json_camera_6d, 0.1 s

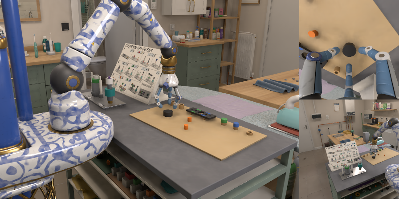R 85 22 1319, 1 95 33, -75 -21 62, 55, tips 0 -36 147, 31 18 147, -31 18 147. Base. Camera 503, 0 -95 -32
{"arm": {"position": [0.085, 0.022, 1.319], "rotation": [-0.657, 0.250, -0.711, -0.754, -0.210, 0.622], "gripper": 0.055, "thumb": [0.000, -0.036, 0.147], "index": [0.031, 0.018, 0.147], "middle": [-0.031, 0.018, 0.147]}, "base": [0.000, 0.000, 0.000]}

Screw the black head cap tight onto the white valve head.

{"arm": {"position": [0.084, 0.030, 1.322], "rotation": [-0.657, 0.251, -0.711, -0.754, -0.209, 0.623], "gripper": 0.055, "thumb": [0.000, -0.036, 0.147], "index": [0.031, 0.017, 0.147], "middle": [-0.031, 0.018, 0.147]}, "base": [0.000, 0.000, 0.000]}
